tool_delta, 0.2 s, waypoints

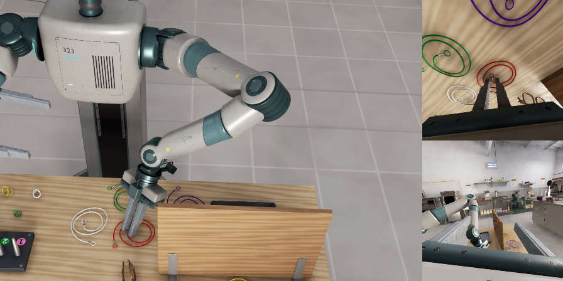R -352 935 950, 99 7 -16, -17 24 -96, 128. L -155 1346 977, -28 91 -32, 76 0 -65, 16. Camera 1362, 4 71 71, 100 -6 0

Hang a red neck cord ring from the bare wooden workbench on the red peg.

R500500500 L501500501500500500484
